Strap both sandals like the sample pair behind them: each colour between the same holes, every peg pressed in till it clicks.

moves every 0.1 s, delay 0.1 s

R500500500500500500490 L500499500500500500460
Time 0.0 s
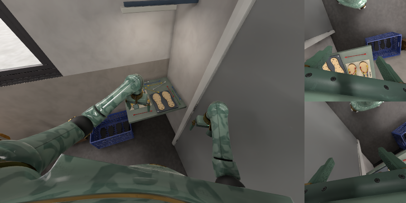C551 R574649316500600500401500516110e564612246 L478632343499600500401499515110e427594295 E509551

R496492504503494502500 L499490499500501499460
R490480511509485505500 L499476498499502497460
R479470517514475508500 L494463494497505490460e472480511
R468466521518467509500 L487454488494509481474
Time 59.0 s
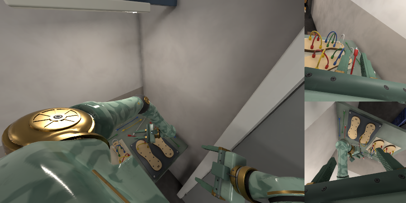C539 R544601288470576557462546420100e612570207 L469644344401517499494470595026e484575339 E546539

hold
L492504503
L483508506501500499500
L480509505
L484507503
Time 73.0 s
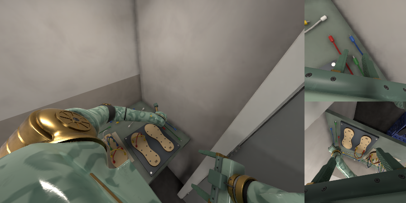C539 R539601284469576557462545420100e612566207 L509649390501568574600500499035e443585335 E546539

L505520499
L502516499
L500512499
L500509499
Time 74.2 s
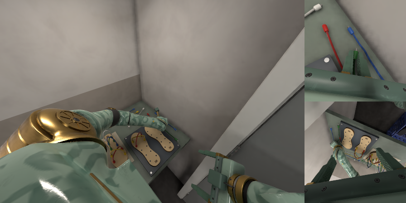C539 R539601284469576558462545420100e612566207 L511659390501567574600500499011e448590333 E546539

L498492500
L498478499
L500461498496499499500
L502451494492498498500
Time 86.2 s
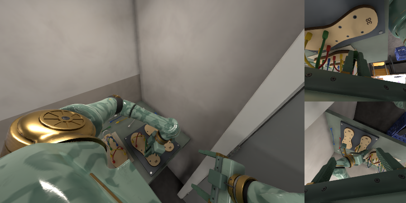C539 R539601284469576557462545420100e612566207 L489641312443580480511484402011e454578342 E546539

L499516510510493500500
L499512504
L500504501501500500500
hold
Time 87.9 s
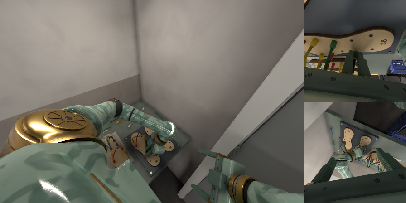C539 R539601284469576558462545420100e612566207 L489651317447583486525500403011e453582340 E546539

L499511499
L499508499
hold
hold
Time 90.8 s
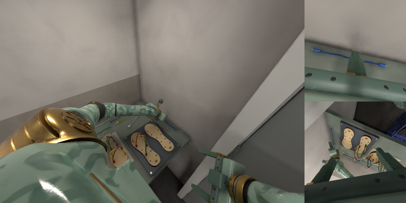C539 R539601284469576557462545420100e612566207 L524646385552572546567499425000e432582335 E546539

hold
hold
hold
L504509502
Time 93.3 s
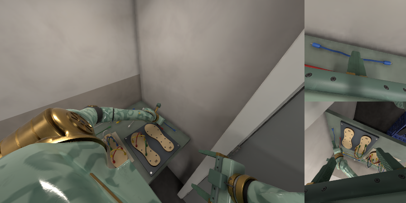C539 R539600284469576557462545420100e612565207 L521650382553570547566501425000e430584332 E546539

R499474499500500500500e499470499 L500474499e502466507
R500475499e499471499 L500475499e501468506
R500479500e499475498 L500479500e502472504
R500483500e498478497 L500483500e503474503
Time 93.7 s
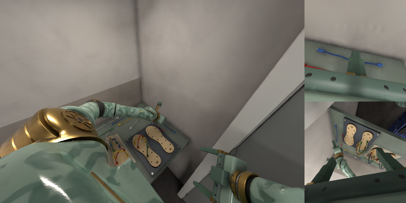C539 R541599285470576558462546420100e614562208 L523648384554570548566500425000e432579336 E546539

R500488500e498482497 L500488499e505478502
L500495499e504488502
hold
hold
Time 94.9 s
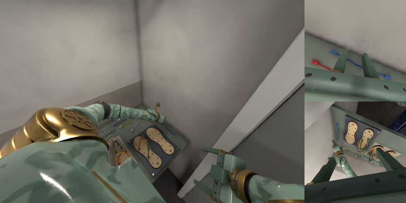C539 R542601286469576558462546420100e614562208 L518656395539568562583503444035e438584335 E546539

L471504532508469496500
L480509523508476497500
L490517512505486499500
L497519504503494500500
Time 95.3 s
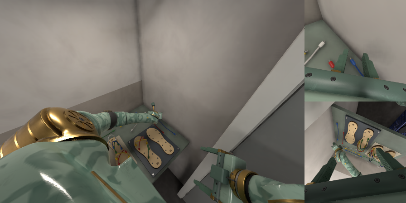C539 R542601286469576558462546420100e614562208 L507659409511559580599501486035e447593330 E546539

L499512500
L500504500
L500500500
hold
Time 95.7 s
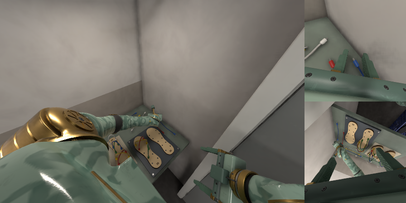C539 R542601286469576558462546420100e614562208 L506664410507556582600501491035e452596328 E546539

hold
hold
L500499500
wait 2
L503511499500499499500
L506522499
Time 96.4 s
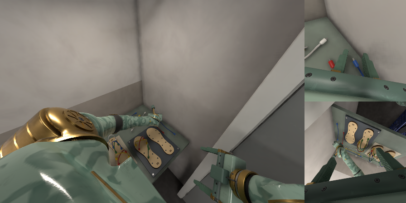C539 R542601286469576558462546420100e614562208 L506665410507556582600501491035e452596328 E546539

L506522498
L502516498
L500510499
L499507500
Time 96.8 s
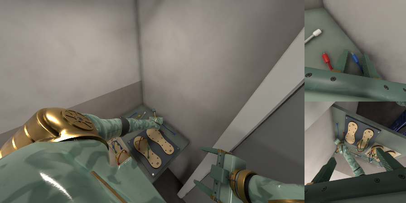C539 R542601286469576558462546420100e614562208 L507673410507556582600500492035e461599326 E546539

L500504499
hold
L500502499499500500500
L500502499499500500465
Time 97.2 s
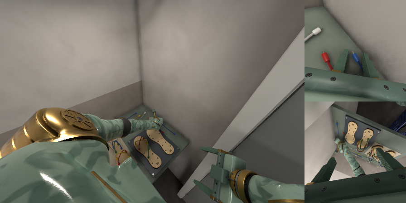C539 R542601286469576558462546420100e614562208 L508674410507556583600500492035e463599325 E546539

hold
R500500500
hold
hold
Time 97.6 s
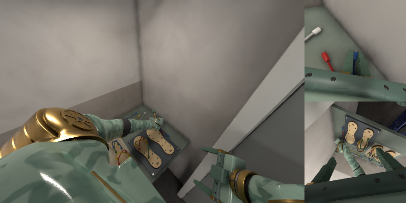C539 R542601286469576558462546420100e614562208 L508674410507556582600501492011e463599325 E546539

hold
L499494500
L498485500
L494473498499500499500
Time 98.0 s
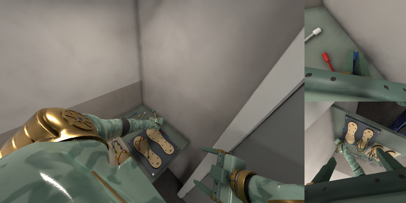C539 R542601286469576558462546420100e614562208 L508673410507556582600500492011e461599326 E546539

L489464493497497498500
L478459485492489493500
L469459478488481488500
L462462473486474484500
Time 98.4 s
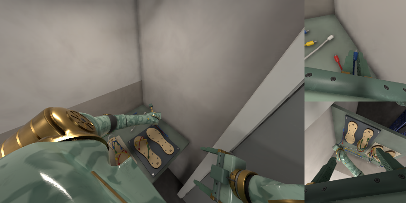C539 R542601286469576558462546420100e614562208 L503660406504561579600495499011e445595328 E546539

L458466470485469481500
L457470468486465479500e464489492
L459474468488463479500
L461478468490462478500
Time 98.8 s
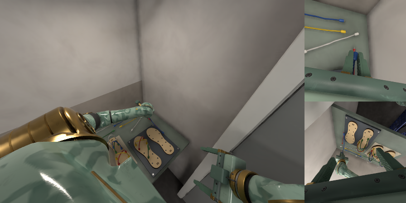C539 R542601286469576558462546420100e614562208 L486645394493577564586473543011e427591325 E546539

L463482468492462478500
L466484468495461479500
L469486468496461479500
L473488468498460479500e481508469
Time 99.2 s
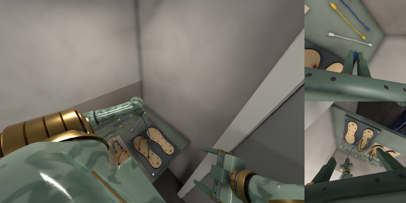C539 R542601286469576558462546420100e614562208 L470636378489587548531457585011e414587318 E546539

L476490467499459480500e487515463
L479492466501459481500
L483494466502459481500
L488497466503458481500
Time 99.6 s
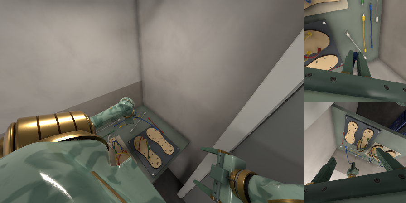C539 R542601286469576558462546420100e614562208 L461632364490591541467458584011e407592303 E546539

L494499464503458481500
L503504461505459481500
L512509460506461481500
L524515460507469481500
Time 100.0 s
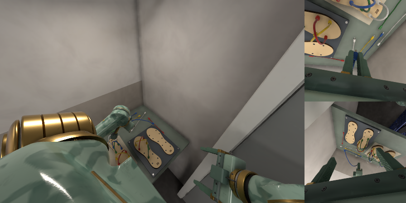C539 R542601286469576558462546420100e614562208 L460632348492591542416472545011e411602283 E546539

L534521462508478482500
L538528467508491485500
L539532473507503487500e488490482
L533533480506507490500e486490495
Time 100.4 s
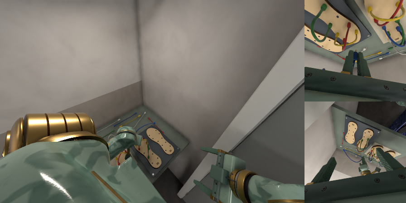C539 R542601286469576558462546420100e614562208 L472641335500587549402489519011e417607263 E546539

L524532486504507493500
L516529491503505495500
L510525495502504497500
L505524497
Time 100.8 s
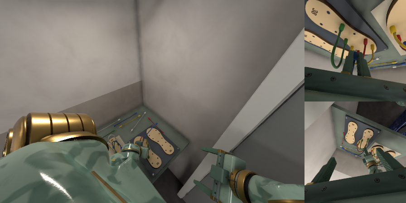C539 R542601286469576558462546420100e614562208 L484656327515583554404499527011e414604261 E546539

L503522498500501499500
L501513499
L500504500
hold
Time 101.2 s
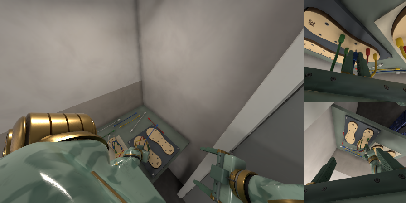C539 R542601286469576558462546420100e614562208 L486663327517582554404500529011e415605261 E546539

hold
hold
hold
L501505499500500499500
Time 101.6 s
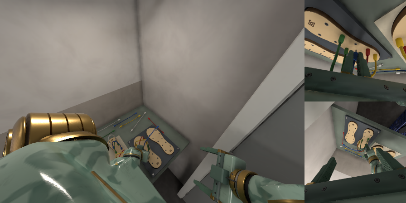C539 R542601286469576558462546420100e614562208 L486663327517582554404500529011e415605261 E546539

L502511499500500498500
L502511499
L501507499
L500505499
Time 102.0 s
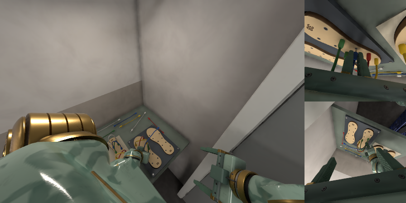C539 R542601286469576558462546420100e614562208 L486667326518582554404502529011e415605262 E546539

L499505500
Le497499504
hold
L500502500
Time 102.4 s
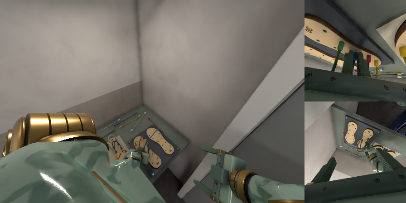C539 R542601286469576558462546420100e614562208 L486668327518582555404502529011e415605263 E546539

hold
hold
hold
L500505500
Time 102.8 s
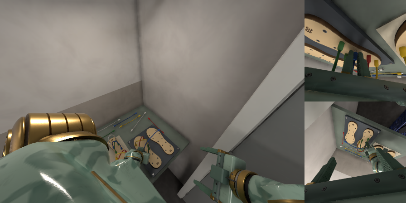C539 R542601286469576558462546420100e614562208 L486668327518582555404502529011e415605263 E546539

L500508501
L500510501
L500512501
hold
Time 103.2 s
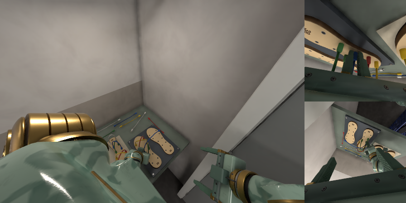C539 R542601287469576558462546420100e614562209 L486669327518581555404502529011e415606263 E546539

hold
hold
hold
L500510501
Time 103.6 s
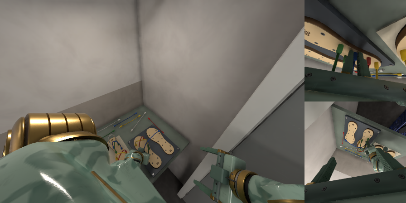C539 R542601287469576558462546420100e614562208 L486670327518581555404502529011e416606263 E546539

L500511501
hold
hold
hold
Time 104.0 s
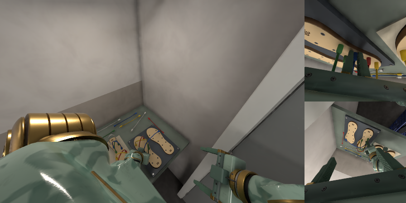C539 R542601287469576558462546420100e614562209 L486670327518581556404502529011e416606263 E546539

hold
hold
hold
hold
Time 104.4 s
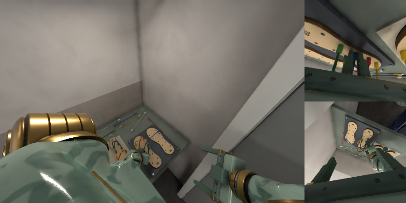C539 R542601287469576558462546420100e614562209 L486670327518581556404502529011e416606263 E546539

hold
hold
hold
hold
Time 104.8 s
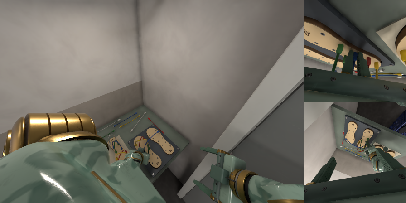C539 R542601287469576558462546420100e614562209 L486670327518581556404502529011e416606263 E546539

hold
hold
hold
hold
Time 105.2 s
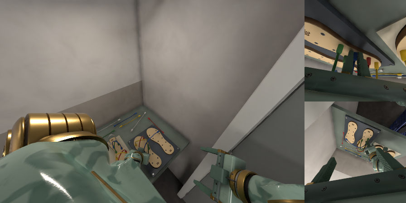C539 R542601287469576558462546420100e614562209 L486670327518581556404502529011e416606263 E546539

hold
hold
hold
hold
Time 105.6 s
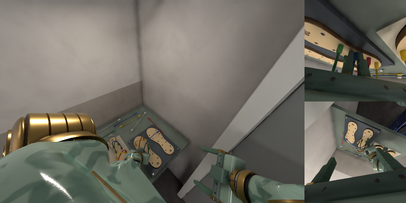C539 R542601287469576558462546420100e614562209 L486670327518581556404502529011e416606263 E546539

hold
L500506501
L500501501498501500510
L500500501499501500508
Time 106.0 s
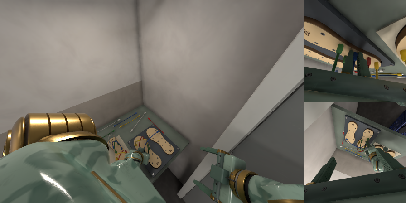C539 R542601286469576558462546420100e614562208 L486670327518581555404502529013e415606263 E546539

hold
hold
L500498499
L498490494
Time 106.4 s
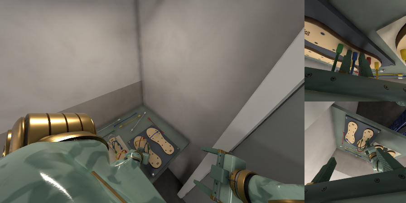C539 R542601286469576558462546420100e614562208 L486670327518582555404502529019e415606263 E546539

L495479487
L492471480e488488483
L492467478501501501507e486486483
L493467484505509508500e485486492
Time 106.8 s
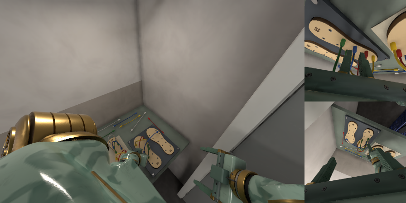C539 R542601286469576558462546420100e614562208 L484660320519582554405502530019e412602258 E546539

L495471492511519515500e485488505
L497476501515526521500e485491520
L498481508516530525500e486494530
L499483512516531527500e489495537
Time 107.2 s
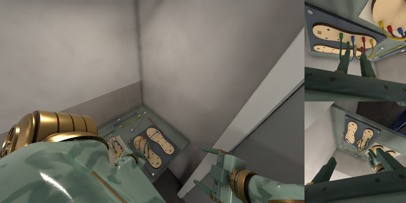C539 R542601286469576558462546420100e614562208 L482648318517576562420474554026e405597260 E546539

L499485513515531528500e491495540
L500486515513531529500e492492544
L501487516511532529500
L502488518509533528500
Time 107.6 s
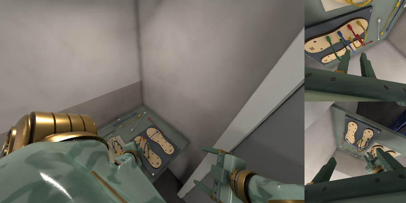C539 R542601286469576558462546420100e614562208 L482642324518569570471436571026e401594277 E546539

L503489520507534527500
L504491522505535525500
L506492522504537524500
L508494524503539522500
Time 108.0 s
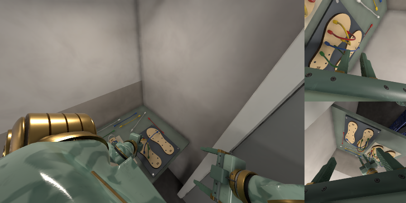C539 R542601286469576558462546420100e614562208 L483638333527571566535430562026e399584301 E546539

L509497526502539519500
L510500527502538515500
L510502526502535512500
L510504524502530509500
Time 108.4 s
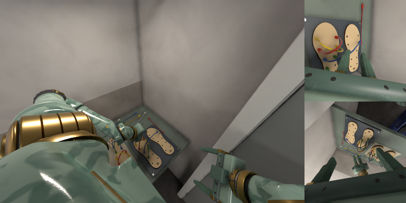C539 R542601286469576558462546420100e614562208 L487637344540577549578443526026e403560326 E546539

L511506522501525506500
L512508521501521504500
L513510521501516502500
L516517522501509501500
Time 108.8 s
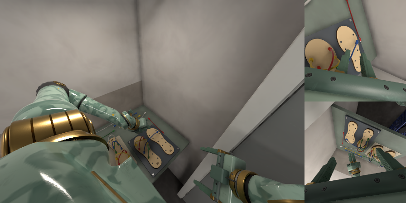C539 R542601286469576558462546420100e614562208 L491640354548580535586450496026e406554330 E546539

L520524523
L520526518500501500500
L517524511
L513523505
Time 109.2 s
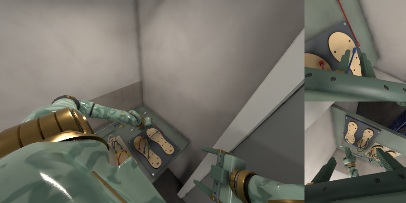C539 R542601286469576558462546420100e614562208 L499650363550580533586450491026e410569329 E546539

L511521502
L506513500
L502505499
hold
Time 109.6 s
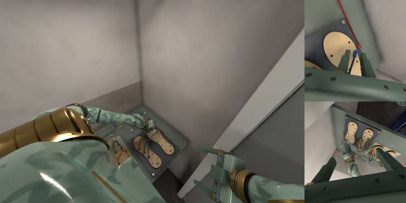C539 R542601286469576558462546420100e614562208 L503657364550580533586450491026e415578327 E546539

hold
L504506499502501498500
L508512499504502496500
L510515499503502496500
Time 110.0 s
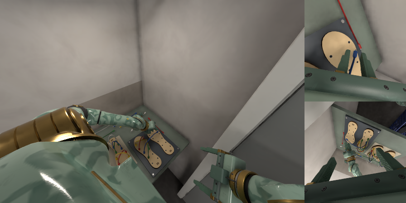C539 R542601286469576558462546420100e614562208 L504659364551579534586449490026e416580326 E546539

L509513499502501497500
L507510499
L505508499
hold
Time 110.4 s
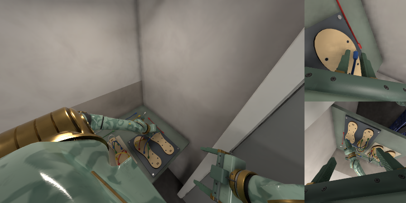C539 R542601286469576558462546420100e614562208 L508665363555576535583446487026e419586323 E546539

L500501500500500500474
hold
hold
hold
